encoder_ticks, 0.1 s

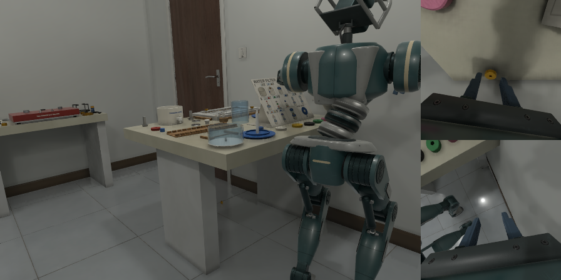R joints 103 43 -93 102 -77 77 170, 476 -124 913, 10 28 -96, 93 -37 0, 48. L joints 84 38 -95 61 94 -55 -9, 664 259 771, 37 -22 -90, 51 86 0, 40. Torso joints 261. Base. Camera -1246 -376 1055, 73 64 -22, 65 -76 -6
3216,2543,994,3211,1177,2925,3984,48,3005,2476,969,2737,3119,1424,1944,40,261,0,0,2048

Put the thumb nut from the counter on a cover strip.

3216,2543,994,3212,1177,2925,3984,48,2992,2474,969,2735,3114,1436,1944,40,261,0,0,2048
